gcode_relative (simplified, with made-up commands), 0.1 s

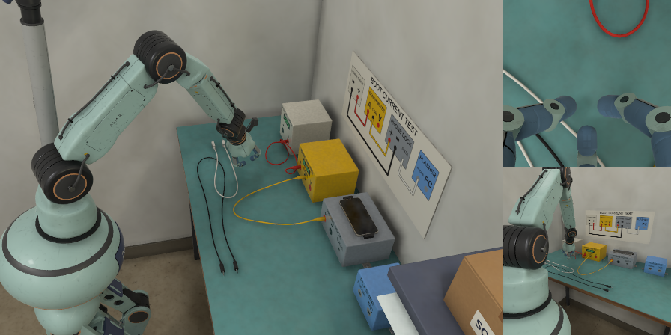R 513 279 78, 29 36 -89, 24 -92 -30, 23, tips 0 -19 146, 17 9 147, -17 10 146. Base. Camera 220 -968 1119, 19 74 -65, 97 -23 2

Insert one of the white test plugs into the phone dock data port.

G91 G1 X-8.6 Y21.7 Z-1.6 A5.4 B3.8 C0.4 S22.6
